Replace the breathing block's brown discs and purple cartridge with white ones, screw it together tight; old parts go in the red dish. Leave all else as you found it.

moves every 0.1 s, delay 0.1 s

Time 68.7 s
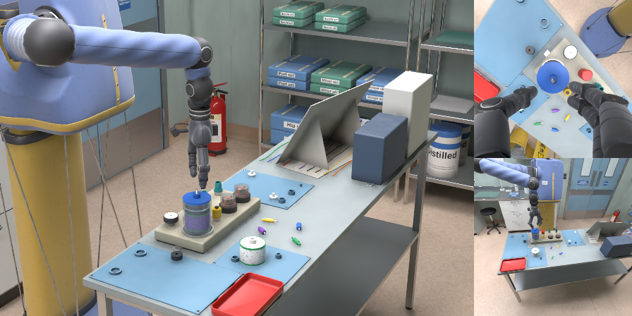C523 R477726746499600499488501599057t500460677i515539678m485539678e391613686

R517503534500541500500e531487517
R517508532500541500500e531485519
R516516529500541499500e530498517
R515521528500542499500e527512512
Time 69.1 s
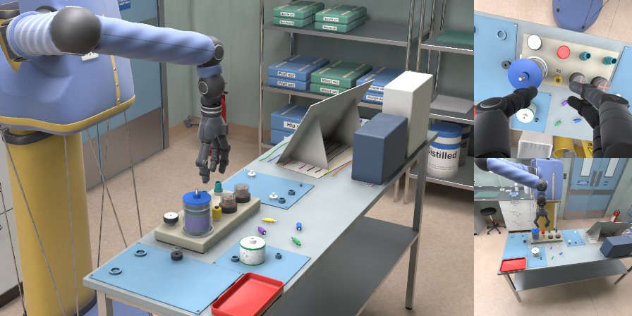C523 R484729760499600499545501589057t500460677i515539678m485539678e405608694

R514524528500543500500e528526510
R515524528500544500500e528528511
R515525529500544499500e527529512
R513526527500541499500e525520514
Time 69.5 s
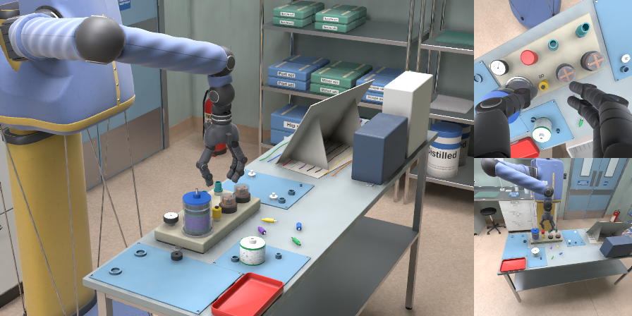C523 R490739771499600499589501546057t500460677i515539678m485539678e418615700

R510526521500534499500e522509515
R506521514500524500500e515506510
R502511507500512500500
R500504502
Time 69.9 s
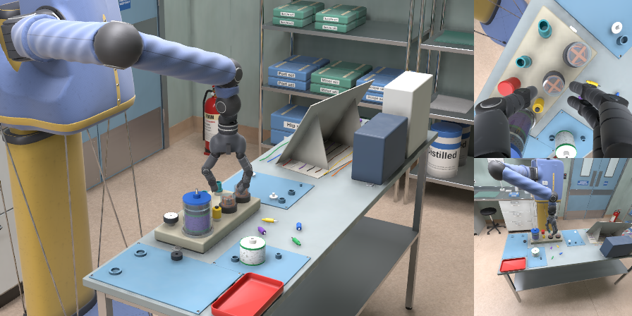C523 R494749778499600499600501504057t500460677i515539678m485539678e427620706

R499500500500500499500
hold
R500498502
hold
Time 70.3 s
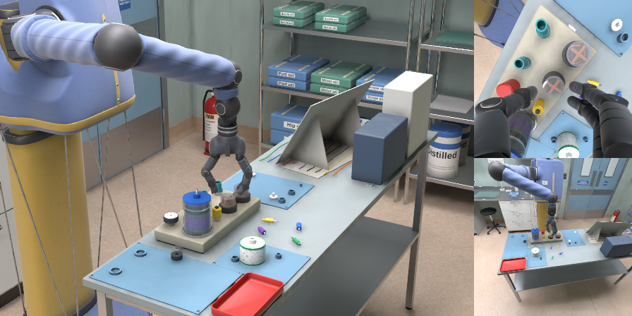C523 R494750778500600499600500503057t500460677i515539678m485539678e428621706

hold
R499506502
R499513502
R499517502
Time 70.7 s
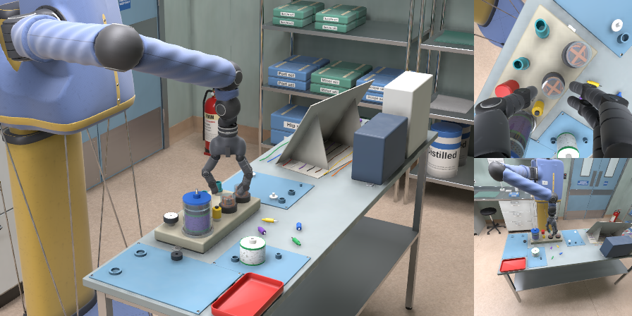C523 R494752778500600499600500503057t500460677i515539678m485539678e428622706

R499515502
R499509502
hold
hold
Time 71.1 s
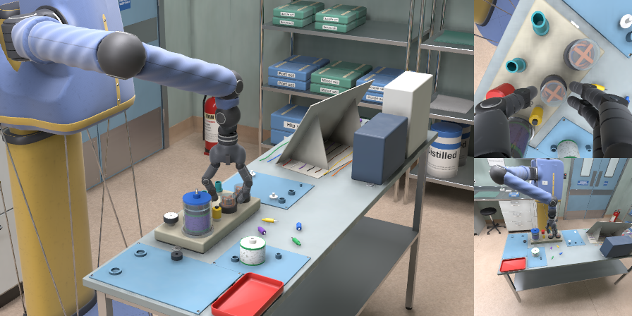C523 R494757779500600499600500503057t500460677i515539678m485539678e429626706

hold
R499499501t500505500i500496500m500496500
Ri500495500m500495500
Rt500506500i500495500m500495500
Rt500506500i500495500m500495500
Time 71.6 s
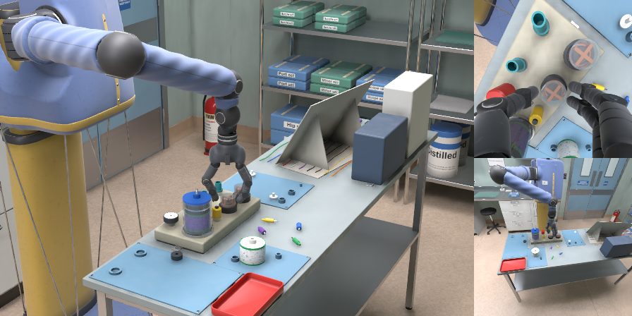C523 R494757779500600499600500503051t500463677i515537678m485537678e429626706

Rt500506500i500495500m500495500
Rt500506500i500495500m500495500
Rt500500499i500495500m500499500
Rt500507498i500496499m500496499
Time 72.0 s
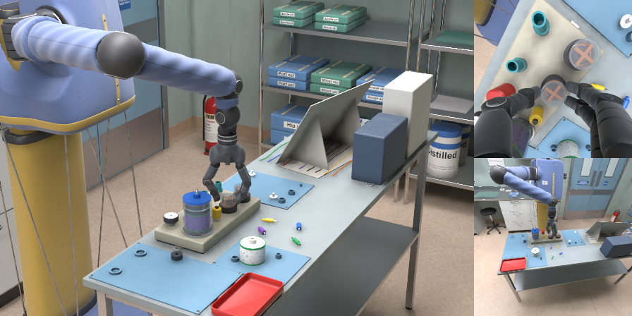C523 R494757779500600499600500503042t500467677i515531678m485532678e429626706

Rt500519493i500487496m500486496
Rt500531488i500479493m500477493
R500498501500496500500t500534486i500476492m500475492
R500498501500479500500i500476492m500475492e502493503
R500498501500461500500
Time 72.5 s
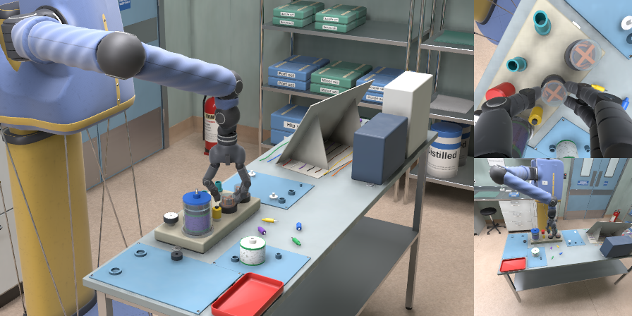C523 R494757778500600499600500508038t500470676i515530678m485530678e429626706

R501498501500451500500e504486506
R501498502500448500500
R501498502500447500500e505486507
R501498502500447500500
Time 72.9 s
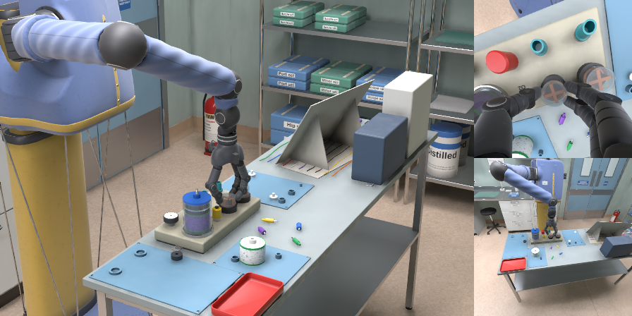C523 R494757778500600499572501570038t500470676i515529678m485530678e430621708

R501498502500448500500e504486506
R501498502500448500500
R501498503500448500500e504485507
R501498503501449500500e505484509
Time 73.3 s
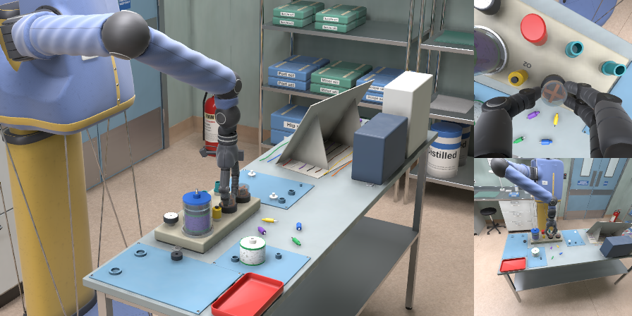C523 R494757778500600499505501600038t500470676i515529678m485530678e432615711

R500498503501449500500
R500498504500448500500
R500498504500448500500e506485511
R500498504501448500500e506483512
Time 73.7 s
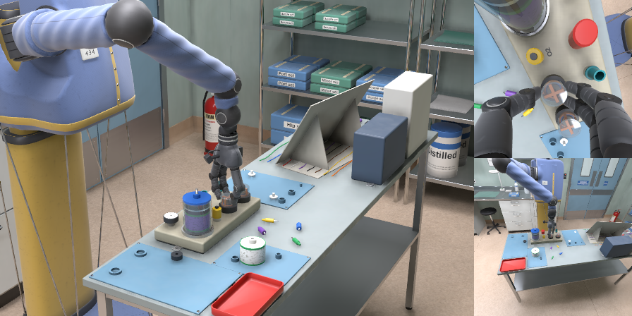C523 R495757778500600499437501577038t500469676i515529678m485530678e434608715

R499498504501448500500
R499498504500448500500
R499498504500449500500e506486512
R498498504501449500500e506484514
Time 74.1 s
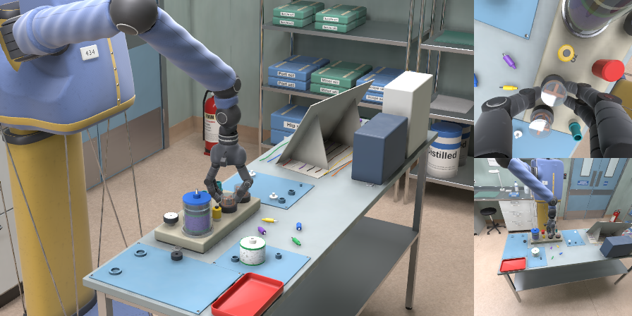C523 R495757778500600499401501514038t500470676i515529678m485530678e436601720

R498498503501448501500
R498498503500448501500
R498497503500448500500e506486514
R498498503500449500500
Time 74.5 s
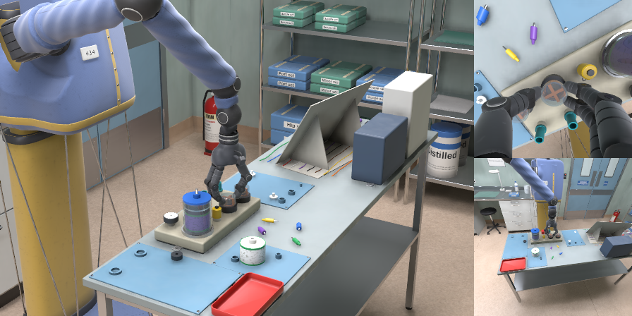C523 R495757779500600499417499444038t500470676i515530678m485530678e439594726

R498498502500449500500e507485517
R497497502500448500500
R497498502500448501500
R498498501500449501500e507487518
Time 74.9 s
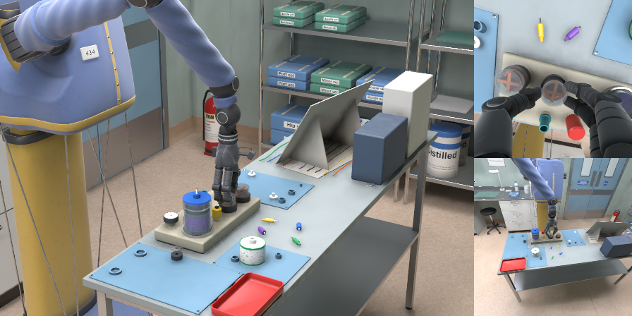C523 R495757779501600499477499403038t500470676i515530678m485530678e441587733

R498497501501450500500
R498498501501451500500e504493511
R498498501500451500500e502498504
R498498501500460500500e501502500
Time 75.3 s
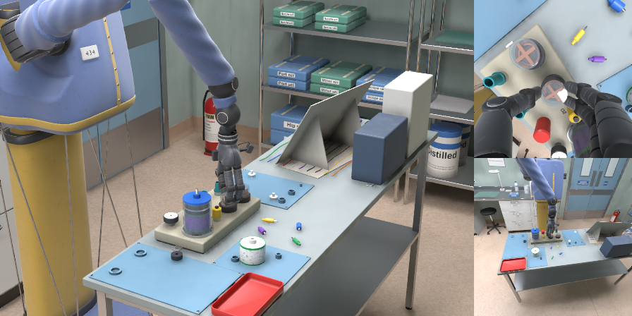C523 R495757779500600499546499411038t500470676i515530678m485530678e443582740

R499498501500478500500
hold
hold
R499498501500502500500t500526491i500480494m500480494e498507492
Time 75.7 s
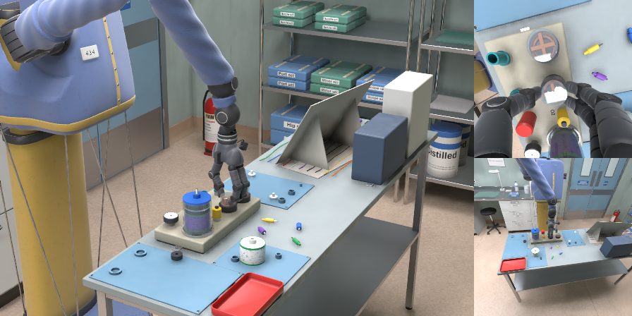C523 R494757779500600499570499428038t500470676i515530678m485530678e443581740

R499498501500503500500t500510497i500492498m500492498e497511488
R499498501500504501500t500499500i500501500m500501500e496513485
R499498501500507501500t500498500i500502500m500502500e496513486
R500498501500523500500t500497500i500503500m500503500e494517481
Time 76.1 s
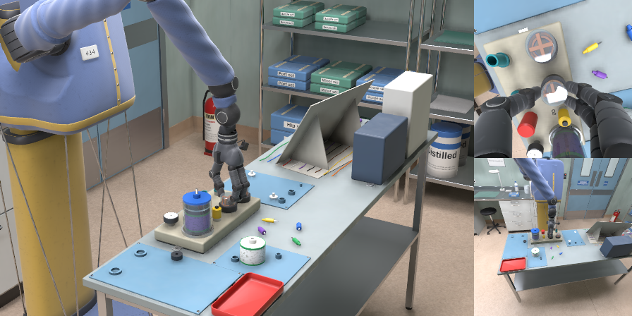C523 R494756779500600499566500425041t500468676i515531678m485532678e442584737

R500499502499540500500t500497500i500504500m500503500e487538461
R501499503499550500500t500497500m500503500e481561446
R500500500500552500500m500501500e481559453
R500500500500552500500
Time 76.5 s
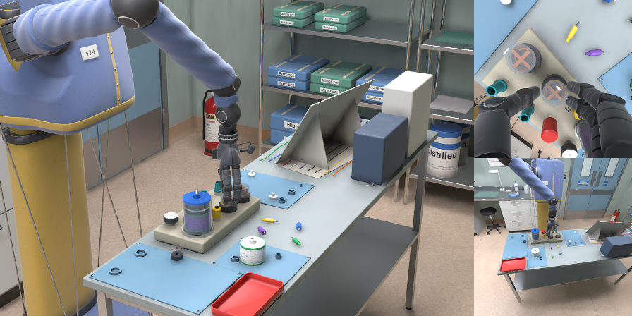C523 R495756779500600499516499401048t500464677i515535678m485535678e437598722

R500499502499552500500
R501498504499552500500
R501498503499552500500t500499500
R500500500499552500500e496518491
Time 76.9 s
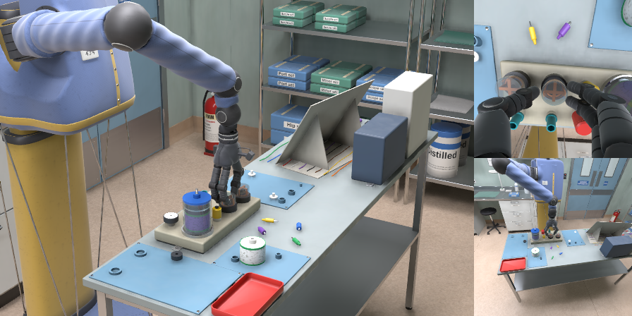C523 R495756779500600499444499417049t500464677i515535678m485535678e433610714

R499500499499552500500
R500499501500552500500e496516493
R500499501500552500500
R500499501499551500500
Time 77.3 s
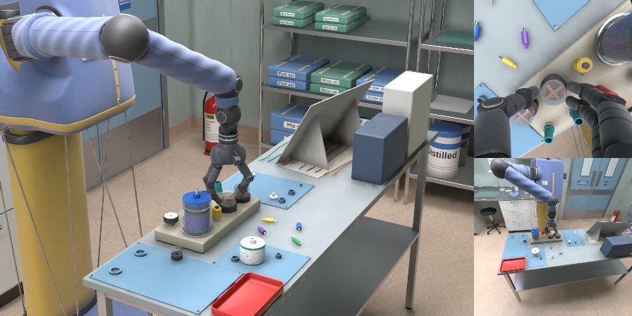C523 R495756779500600499403500478050t500463677i515535678m485535678e431617710

R499499501499551500500e496516493
R499499501500552500500
R499499501500551500500e497509496
R499499500499548500500e500504500
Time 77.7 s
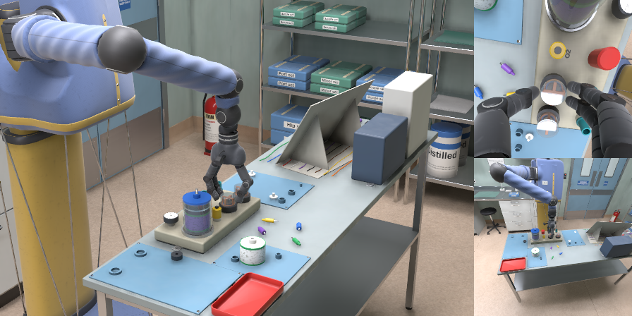C523 R495756778500600500413500550050t500463677i515535678m485535678e430623707

R500498501499546500500
R499499502500548500500e497511496
R499499501500551500500
R499499501500551500500
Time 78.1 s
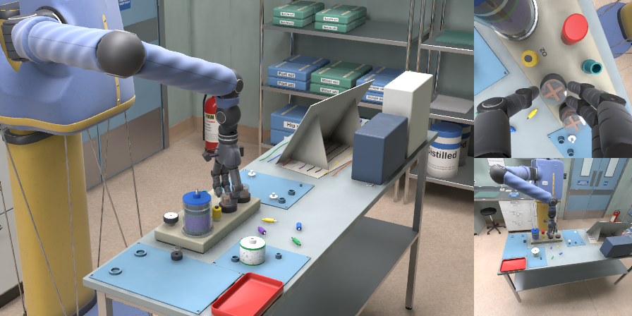C523 R495756778500600499465501594050t500463677i515535678m485535678e429626706

R499499501500550500500
R499499502499549500500e498513497
R499499502499549500500
R499499503500550500500
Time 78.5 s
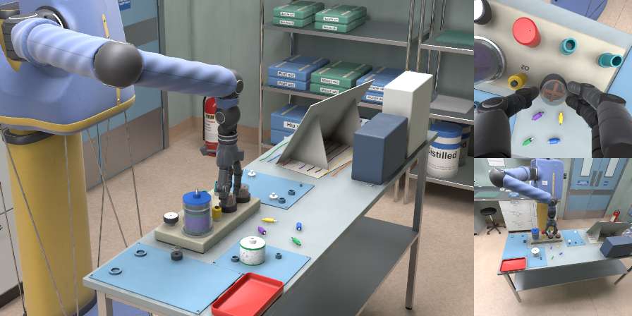C523 R494756778500600499535501594050t500463677i515535678m485535678e427631704

R499499502500550500500e496514496
R499498501500546500500
R499498501500530500500
hold
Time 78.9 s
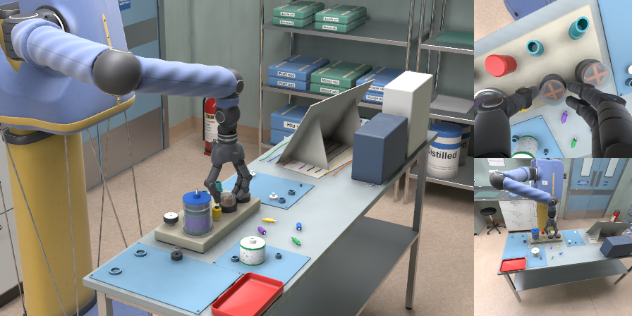C523 R494756778500600499586500551050t500463677i515535678m485535678e426636703

hold
R500499502
R500499502t500504500i500496500m500496500
R500499502499499500500t500505500i500495500m500495500e502492501
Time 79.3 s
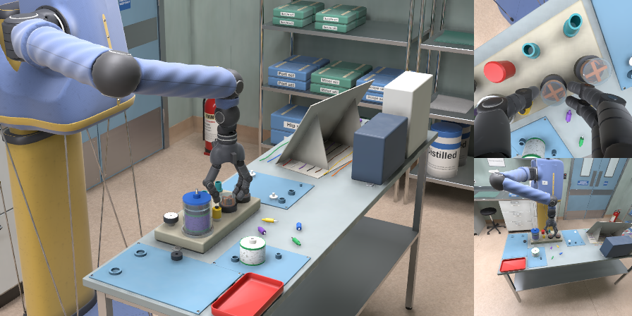C523 R494756778500600499588500547050t500463677i515535678m485535678e426637703

R500498501499497500500t500505500i500495500m500495500e504487504
R500498502500497500500t500501500i500495500m500495500e502486502
R499499502500497500500i500499500m500495500e502490503
R499498501500497500500t500508498i500495499m500495499e501493502
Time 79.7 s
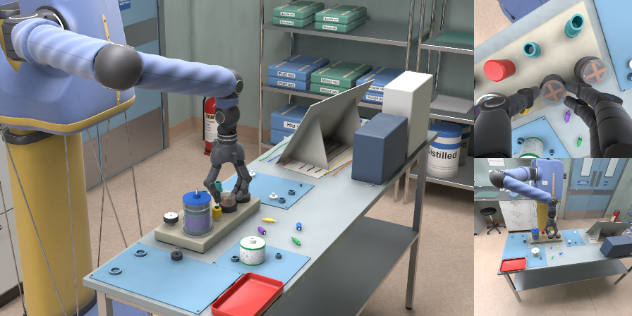C523 R494756778500600499587500550043t500465677i515530678m485531678e427633704

R499499501500493500500t500517495i500490497m500489497e499498499
R500498501500477500500t500523492i500484495m500484494
R500499501500460500500t500522493e502492502
R501498501500451500500t500522493i500484495m500483495
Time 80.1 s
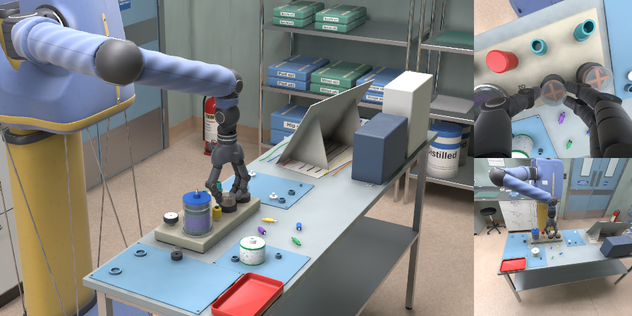C523 R494757778500600499573500568039t500468676i515529678m485530678e428630705

R501498501500449500500e503486505
R501498501500450500500
R502498501500452500500m500483495
R502498501500453500500e502498502
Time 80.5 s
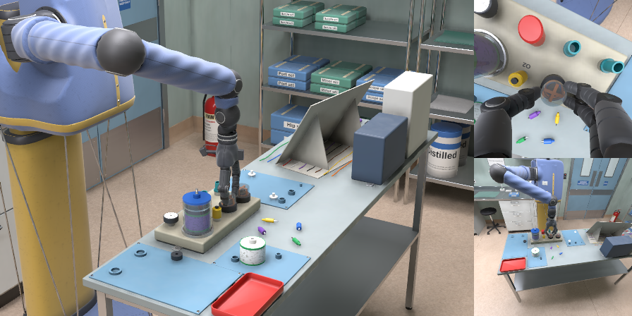C523 R494756778500600499510501600039t500468676i515529678m485530678e429624707

R502498502500452500500
R502498502500450500500
R502498502500449500500e503489504
R501498503500449500500
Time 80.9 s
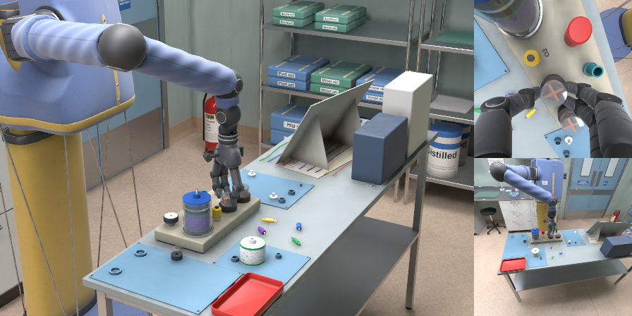C523 R495756778500600499443501582039t500468676i515529678m485530678e430622708

R501498503500449500500e505485508
R501498503501449500500
R501498504501448500500e503486506
R500498504501448500500e504486507
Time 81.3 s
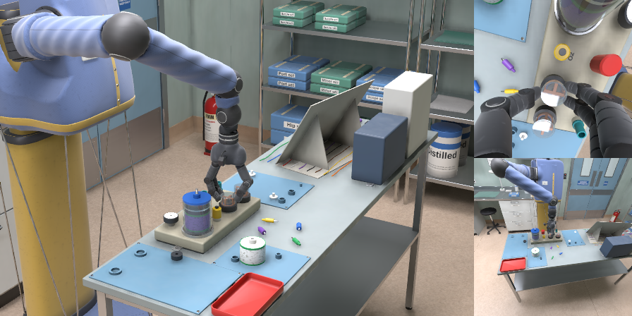C523 R495756778500600499403500523039t500469676i515530678m485530678e432616711

R500498504500448500500e505485508
R500498504500449500500e505485509
R499498504500449500500e504486508
R499498504501449500500e504485509
